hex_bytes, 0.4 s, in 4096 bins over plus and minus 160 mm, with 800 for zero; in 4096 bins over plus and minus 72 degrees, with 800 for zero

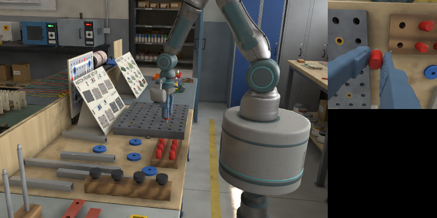R 20 465 1349, 0 100 -1, -39 -1 -92, 22. Base. Camera 598, 1 31 95, 100 -2 0

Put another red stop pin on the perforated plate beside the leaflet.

39A4C67FC800800800DCE800800800
